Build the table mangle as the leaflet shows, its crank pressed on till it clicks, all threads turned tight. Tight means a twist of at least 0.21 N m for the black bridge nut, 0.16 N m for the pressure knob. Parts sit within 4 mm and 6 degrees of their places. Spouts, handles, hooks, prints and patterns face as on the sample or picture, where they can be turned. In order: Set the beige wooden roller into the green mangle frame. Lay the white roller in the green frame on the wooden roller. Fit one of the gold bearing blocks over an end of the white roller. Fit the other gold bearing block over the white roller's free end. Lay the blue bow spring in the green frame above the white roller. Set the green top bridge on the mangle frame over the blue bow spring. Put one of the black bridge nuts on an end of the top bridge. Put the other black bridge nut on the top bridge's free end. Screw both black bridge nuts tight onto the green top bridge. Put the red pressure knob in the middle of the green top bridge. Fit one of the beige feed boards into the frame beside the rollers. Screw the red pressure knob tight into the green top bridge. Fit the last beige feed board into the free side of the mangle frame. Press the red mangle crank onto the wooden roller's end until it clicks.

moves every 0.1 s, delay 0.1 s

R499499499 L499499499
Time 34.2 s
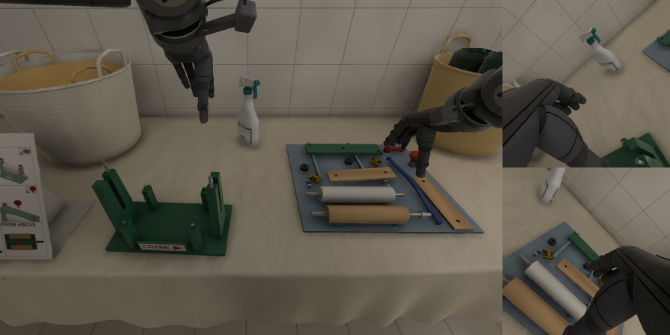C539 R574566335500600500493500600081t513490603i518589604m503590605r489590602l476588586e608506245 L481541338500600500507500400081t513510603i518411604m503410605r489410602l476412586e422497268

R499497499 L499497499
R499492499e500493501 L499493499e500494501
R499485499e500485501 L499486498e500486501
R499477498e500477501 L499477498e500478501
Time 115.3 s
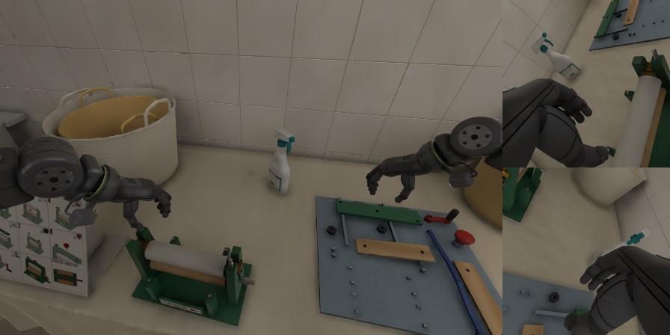C539 R582598341506600496421507561040t513513604i518565605m503566605r489566603l477568592e624553260 L448597322497600497425495434040t513487605i517434605m503434606r490434602l477433592e378544257

hold
hold
hold
L500500499
R500499499
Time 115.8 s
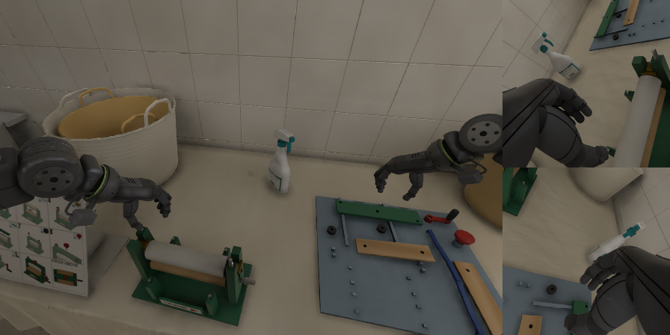C539 R585597342506600496422507562040t513513604i518565605m503566605r489566603l477568592e625554260 L448597322497600497425495434040t513487605i517434605m503434606r490434602l477433592e378544257

L499500499
hold
hold
L499500499
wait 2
Ri500502500
Rt500495501i500507501m500504501r500496498l500499500
Rt500486501i501515501m501512501r501482489l502486498
Rt500480499i502520499m501519500r502469471l505469485
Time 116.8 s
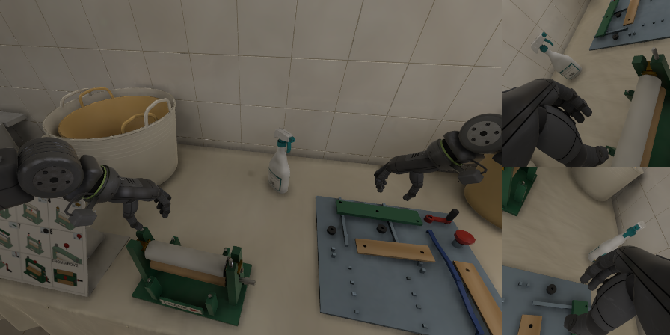C539 R585597342506600496422507562043t513512605i518568606m503567605r489565602l477568592e625554260 L448597322497600497425495434040t513487605i517434605m503434606r490434602l477433592e378544257

Rt500483498i502514499m502519500r502475459l505467467
Ri501509498m501512499r501488466l501482465
Rt500495499l500496477
Rl501501489
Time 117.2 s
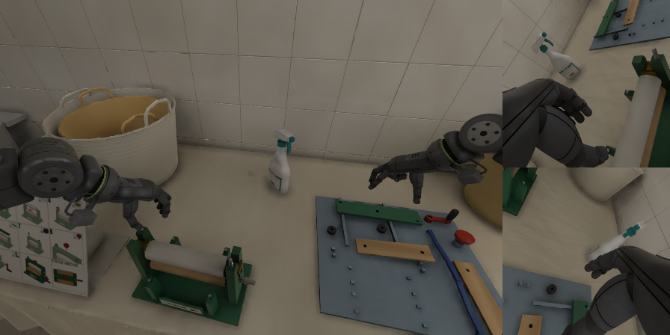C539 R585597342506600496422507562081t513491604i520587605m505588606r491533561l482532561e625554260 L448597322497600497425495434040t513487605i517434605m503434606r490434602l477433592e378544257

Rl501500495
Rl501500498 Lt500501500i500499501
Rl500500499 Lt500506500i501493501m501497500r500505499l500501500
Lt500514501i502485501m501489501r501521489l502514498
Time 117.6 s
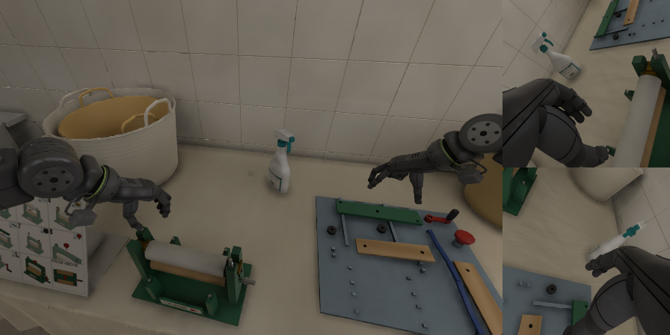C539 R585597342506600496422507562081t513489603i520589604m505589605r491533556l482533551e625554260 L448597322497600497425495434040t513487605i517434605m503434606r490434602l477433592e378544257

Lt500520499i502483499m502481500r501530472l505531485
Lt500518498i502485498m502481499r502525461l506532466
Lr501510468l504518462
Lr500502482l501504475
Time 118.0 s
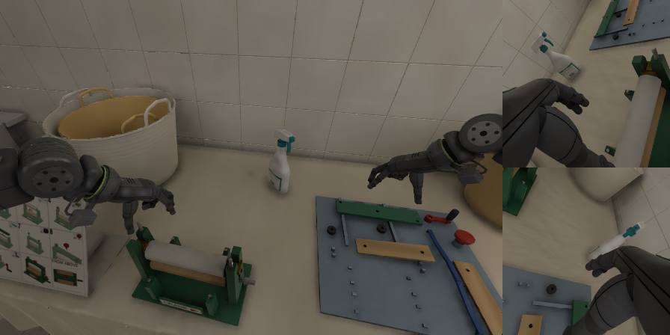C539 R585597342506600496422507562081t513489603i520589604m505589605r491533556l482533550e625554260 L448597322497600497425495434078t513506604i520415605m505416606r491465574l482464576e378544257

Lm500498500r500500494l500500492
Ll500500498
Lr500500499 B498497503
Lr500500499 B493488511
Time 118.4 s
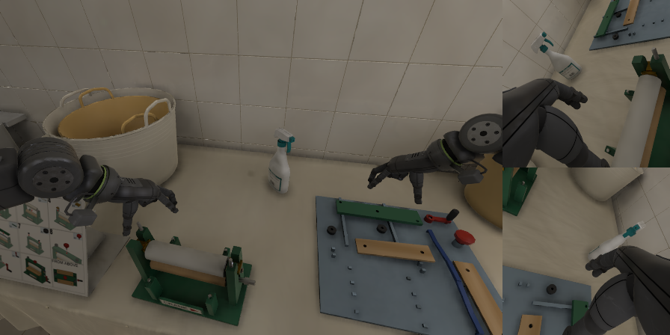C539 R585597342506600496422507562081t513489603i520589604m505589605r491533556l482533550e625554260 L448597322497600497425495434081t513511603i520411604m506410605r491466557l482468552e378544257

B487475523
Ll500499499 B481463534
B476453542
R504500498 B473448546
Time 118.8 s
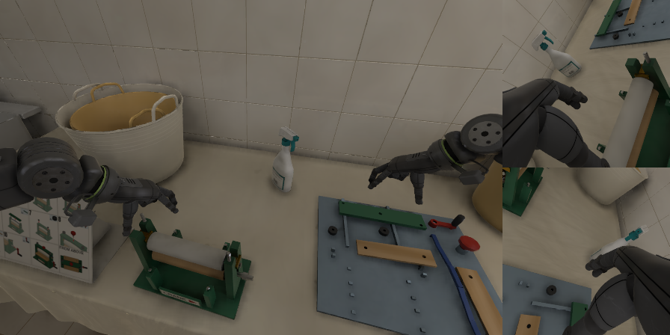C539 R586597341507600496422508562081t513489603i520589604m505589605r491533556l482533550e627554259 L449597321497600497425496434081t513511603i520411604m506410605r491467556l482468551e380544256

B473447548
B475450546
L498501501 B478456540
R498500501500500500500 B482466531
